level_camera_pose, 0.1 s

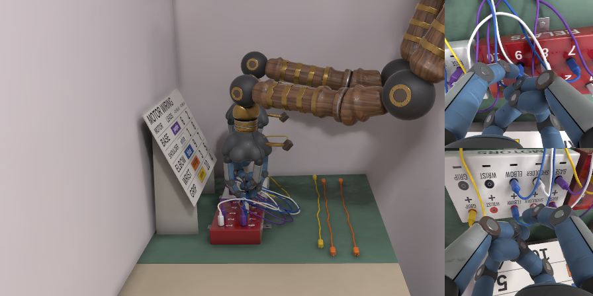R 26 481 1709, -20 97 -16, -76 -26 -60, 0, tips 0 8 165, 20 0 179, 0 -25 113, -20 0 178. L 34 521 1507, -4 100 6, 51 7 -85, 0, tips 0 -16 154, 13 0 178, 0 24 112, -13 0 178. Base. Camera 600, -2 25 97, 100 6 0
R506620677480597484424474440000t500500500i500500500m500500500r500500500 L508630627496600506551507415000t500500500i500500500m500500500r500500500 B500500500

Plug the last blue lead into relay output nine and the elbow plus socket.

Rt500501499i500501500m500500501 L509632627496600506551507414000t500496495i489500494m500502501r513500493
